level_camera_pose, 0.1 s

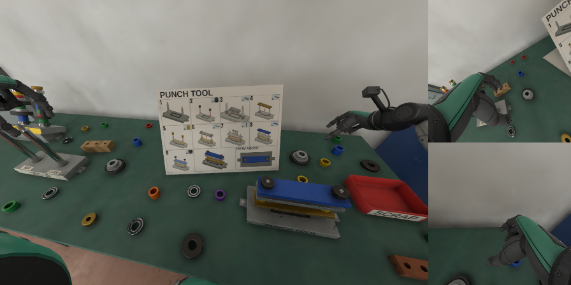R 437 356 443, -43 86 27, 53 0 85, 46, tips 15 4 126, 15 88 125, 6 43 74, -10 40 66, -21 39 60. L -447 175 289, 0 100 0, 0 0 -100, 65, tips 15 -6 124, 24 -85 126, 6 -87 125, -10 -40 66, -21 -39 60. Base. Head 13 33. Camera 447, -3 67 74, 100 4 0
R609589361457586527553500585046t500500500i500500500m500500500r500500500l500500500 L388544322500600500500500400065t500500500i500500500m500500500r500500500l500500500 B500500500 E500500

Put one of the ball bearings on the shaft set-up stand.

R616590363461586531561500579042t500502498i500493500 L381555320500600501511501401058t500495500i500503500m501505500
